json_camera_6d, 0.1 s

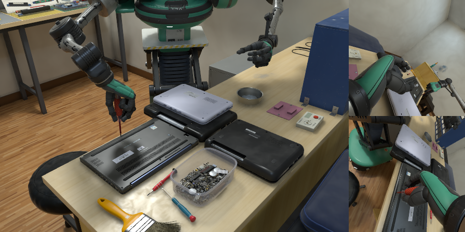R -169 3 968, -10 92 38, 85 -12 51, 9, tips 15 33 124, 23 59 125, 5 56 125, -10 43 56, -22 42 51. L 248 -215 1085, -89 27 -38, -46 -42 78, 42, tips 15 -18 124, 23 -75 126, 6 -75 125, -10 -40 66, -21 -39 60. Base. Camera 584, -2 -86 -51
{"right": {"position": [-0.169, 0.003, 0.968], "rotation": [-0.518, -0.374, 0.769, 0.850, -0.125, 0.512], "gripper": 0.009, "thumb": [0.015, 0.033, 0.124], "index": [0.023, 0.059, 0.125], "middle": [0.005, 0.056, 0.125], "ring": [-0.010, 0.043, 0.056], "little": [-0.022, 0.042, 0.051]}, "left": {"position": [0.248, -0.215, 1.085], "rotation": [-0.055, -0.867, -0.495, -0.460, -0.418, 0.783], "gripper": 0.042, "thumb": [0.015, -0.018, 0.124], "index": [0.023, -0.075, 0.126], "middle": [0.006, -0.075, 0.125], "ring": [-0.010, -0.040, 0.066], "little": [-0.021, -0.039, 0.060]}, "base": [0.000, 0.000, 0.000]}

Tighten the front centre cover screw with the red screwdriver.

{"right": {"position": [-0.170, 0.005, 0.970], "rotation": [-0.218, -0.438, 0.872, 0.968, 0.020, 0.252], "gripper": 0.001, "thumb": [0.018, 0.049, 0.119], "index": [0.022, 0.049, 0.122], "middle": [0.006, 0.053, 0.124], "ring": [-0.010, 0.044, 0.056], "little": [-0.021, 0.042, 0.050]}, "left": {"position": [0.247, -0.215, 1.084], "rotation": [-0.056, -0.867, -0.496, -0.460, -0.418, 0.783], "gripper": 0.042, "thumb": [0.015, -0.018, 0.125], "index": [0.023, -0.075, 0.126], "middle": [0.006, -0.075, 0.125], "ring": [-0.010, -0.041, 0.066], "little": [-0.021, -0.039, 0.060]}, "base": [0.000, 0.000, 0.000]}
